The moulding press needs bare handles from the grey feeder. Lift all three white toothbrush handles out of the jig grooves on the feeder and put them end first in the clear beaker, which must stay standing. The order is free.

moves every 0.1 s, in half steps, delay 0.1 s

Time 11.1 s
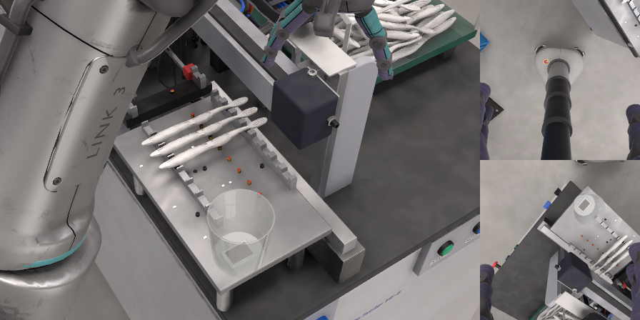C549 R524599367500600500402500520083t500450596i508549597m492549597e495538323 L436592388500600500598500480084t500550596i508451597m492451597e384552369

hold
R496508505502504501500t500504500i500496500m500496500
R489524513506510500500t500507500i500493500m500493500
R481542523513516500500t500510500i500490500m500490500
R473558533518522502500t500511500i500489500m500489500
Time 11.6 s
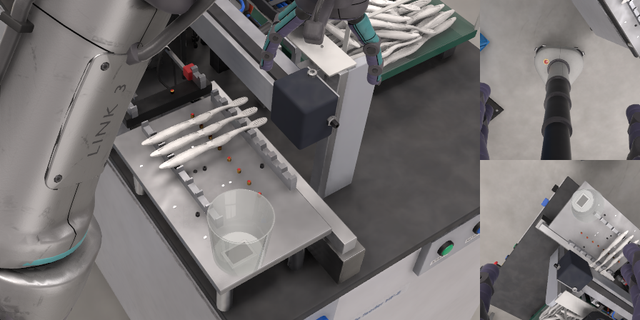C549 R522604370500600505404499526074t500457596i508542597m492542597e495538325 L436592389500600500598500480084t500550596i508451597m492451597e384552369

R470568538520526503500t500509500i500489500m500489500
R467570539520528503500t500507500i500489500m500489500
R468570537520528503500t500506500i500489500m500489500
R470570538522528504500t500505500i500489500m500489500
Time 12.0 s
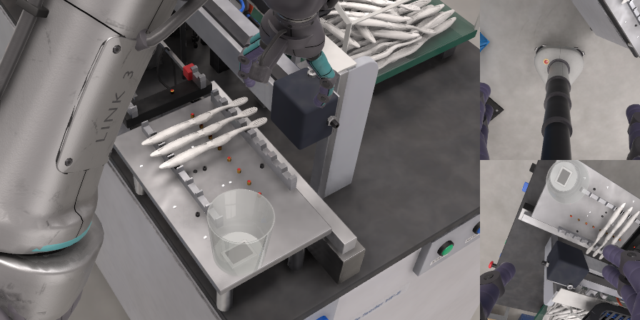C549 R515619378500598519411492544052t500466597i508530597m492530597e495542332 L436592389500600500598500480084t500550596i508451597m492451597e384552369

R469570540522528504500t500506500i500489500m500489500
R469570540520526503500t500507500i500488500m500488500
R467568539518526502500t500508500i500495500m500495500
R468568537518524502500t500508499i500494499m500494499
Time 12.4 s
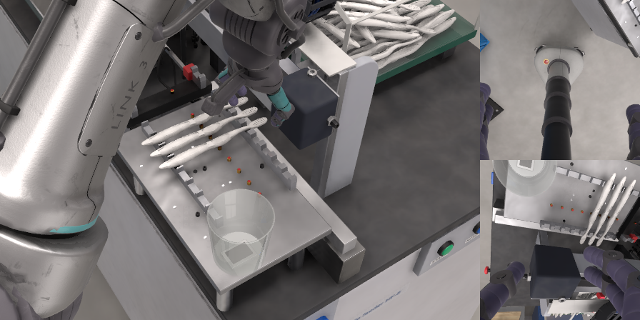C549 R510632386503595532420483558035t500472597i508519597m492519597e496547339 L436592389500600500598500480084t500550596i508451597m492451597e384552369

R470570538518524502500t500509499
R469570540518524502500t500505500
R467570539518522502500t500505500
R467570539518522502500i500501500m500501500
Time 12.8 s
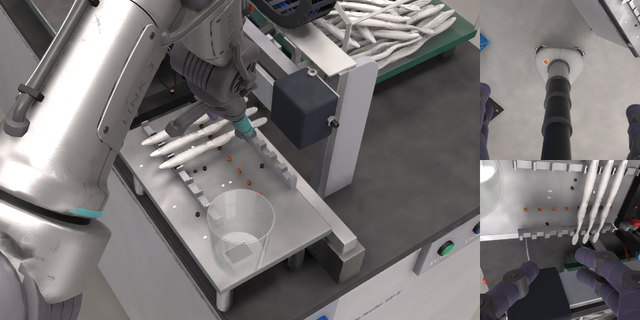C549 R503647395508590543432473568023t500481596i508515596m492515596e495558349 L436592389500600500598500480084t500550596i508451597m492451597e384552369

R469570540518524502500t500508498i500494499m500494499
R469568540518524502500t500502500i500499500m500499500e484576534
R472560532516520502500t500505499i500497500m500497500
R479548524512514502500t500499501i500502501m500502501
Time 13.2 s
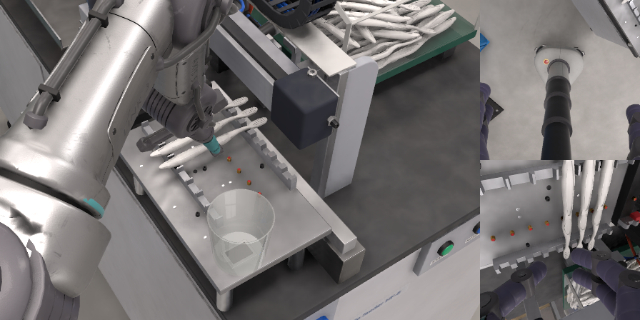C549 R496664404516583553446462575016t500486595i508513596m492513596e491577359 L436592389500600500598500480084t500550596i508451597m492451597e384552369

R486528516506508500500
R494510506
Ri500501500m500501500
hold
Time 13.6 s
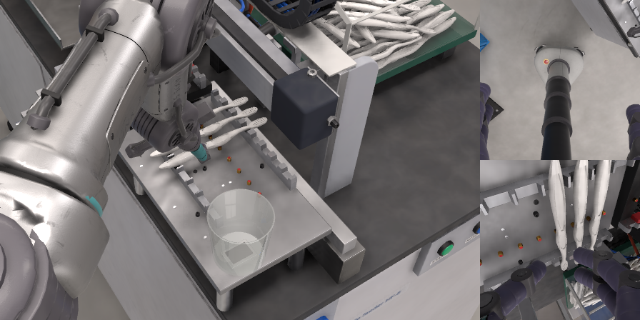C549 R494668406518581555449460576018t500485596i508514597m492514597e489582360 L436592389500600500598500480084t500550596i508451597m492451597e384552369

hold
hold
R497516508
R495534515498502499500
R493548521496502501500
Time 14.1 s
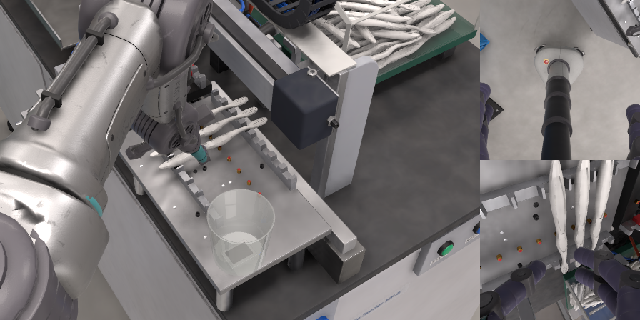C549 R493671408518582554449460577018t500485596i508515597m492515597e487585361 L436592389500600500598500480084t500550596i508451597m492451597e384552369

R490554522496500501500
R489550519
R490542516498500499500
R494528511
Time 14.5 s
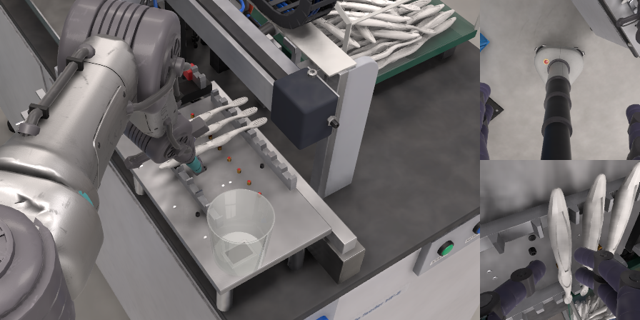C549 R491682412518583552450462578018t500485596i508515597m492515597e480598362 L436592389500600500598500480084t500550596i508451597m492451597e384552369

R496514505
R497506501
hold
hold
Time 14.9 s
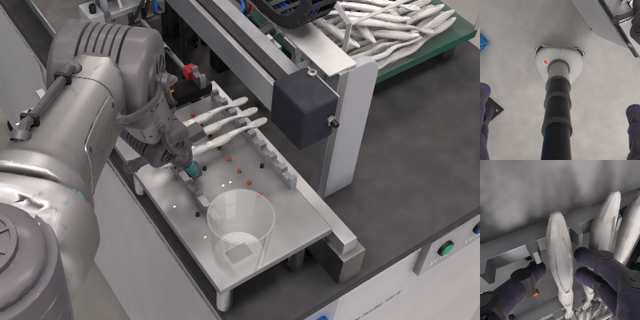C549 R491684413518583552450462578018t500485596i508515597m492515597e479600362 L436592389500600500598500480084t500550596i508451597m492451597e384552369

Rt500502500i500498500m500498500
Rt500505500i500495500m500495500
Rt500505500
Rt500505500i500495500m500495500
Rt500501500i500495500m500499500
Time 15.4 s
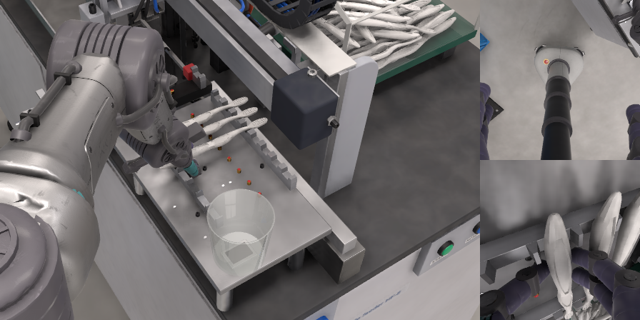C549 R491684413518583552450462578011t500489597i508511597m492512597e479600362 L436592389500600500598500480084t500550596i508451597m492451597e384552369

Rt500502499i500499499m500498499
Rt500507497i500495498m500494498
Rt500513494i500492496m500490496
Rt500515492i500489495m500488495
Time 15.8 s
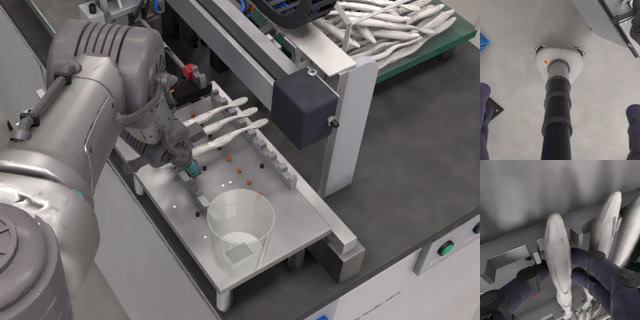C549 R491684413518583552450462578009t500490596i508510597m492511597e479600362 L436592389500600500598500480084t500550596i508451597m492451597e384552369

Rt500514493
Rt500513494m500488495
hold
Ri500490496
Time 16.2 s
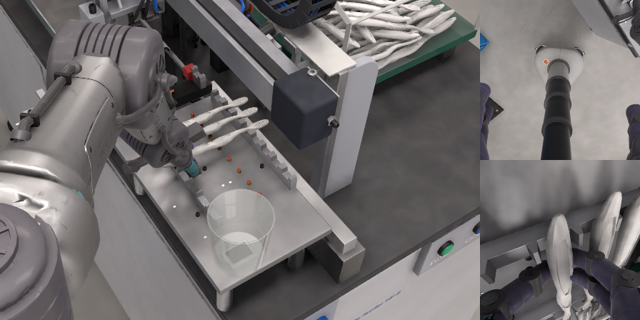C549 R491684413519583552450462578008t500491595i508509596m492511597e479600362 L436592389500600500598500480084t500550596i508451597m492451597e384552369

R501496498
R501486498
R497472497
R484446484497500503500
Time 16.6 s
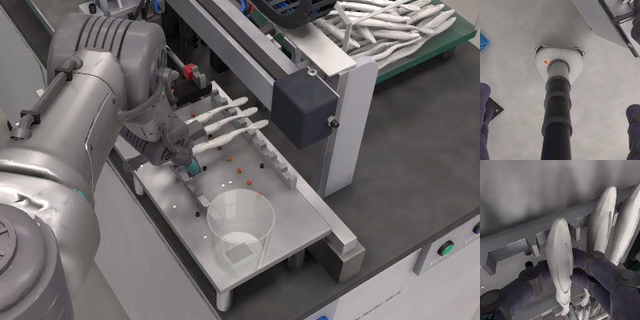C549 R491681412518583552450462578008t500491595i508509596m492511597e479597363 L436592389500600500598500480084t500550596i508451597m492451597e384552369

R475424470493502508500
R471412456488506515500
R479408446481510523500
R497410437473512535500
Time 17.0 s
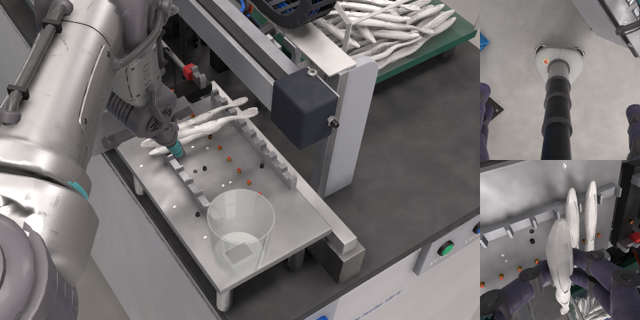C549 R485663404511589544457464583008t500491595i508509596m492511597e481575361 L436592389500600500598500480084t500550596i508451597m492451597e384552369

R514414431465516545500
R525416428459518551500
R532414428458518553500e521438459
R534414429457520555500
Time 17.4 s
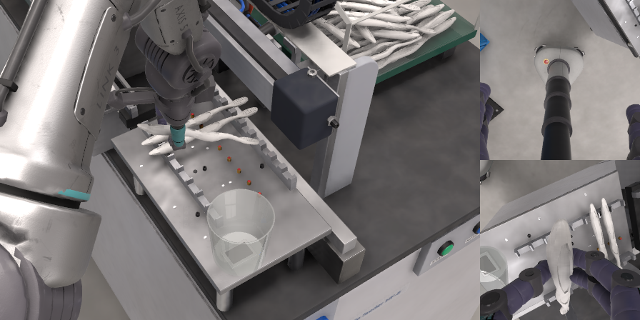C549 R489645388482597518478478595008t500491595i508509596m492511597e487557352 L436592389500600500598500480084t500550596i508451597m492451597e384552369

R530418432458520553500
R526434444466516543500
R521452459474510531500
R511474476485506518500
